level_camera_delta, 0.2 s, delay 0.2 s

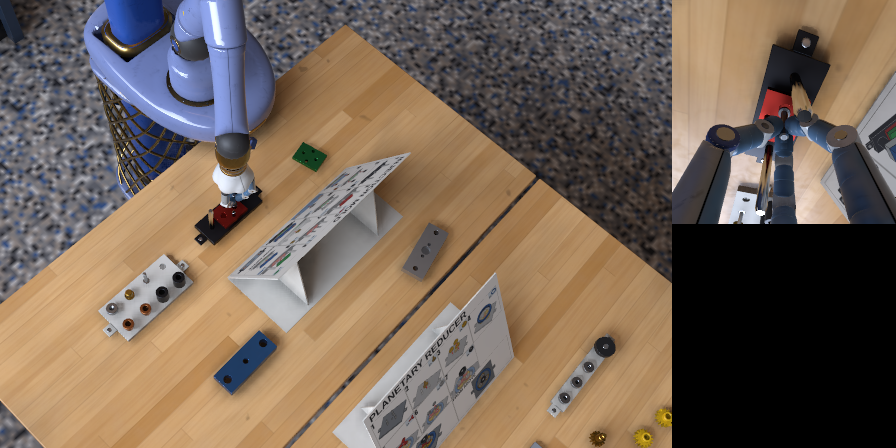R -67 1660 857, 0 100 0, 58 0 -81, 3, tips 0 -10 146, 9 5 146, -7 4 146. Base. Camera 1734, 10 90 43, 99 -11 0

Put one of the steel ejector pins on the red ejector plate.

R501507498500500500497t500510495i487493491m513493492 B500500500
